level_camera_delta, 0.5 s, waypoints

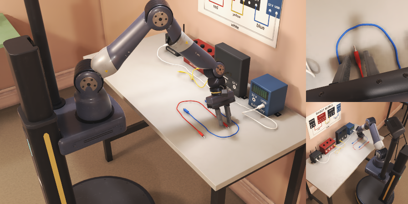R 255 977 1265, 19 91 -38, -89 0 -46, 30. Base. Camera 1797, -3 56 83, 100 5 0

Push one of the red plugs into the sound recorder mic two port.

R501503500500500500470 B500500500
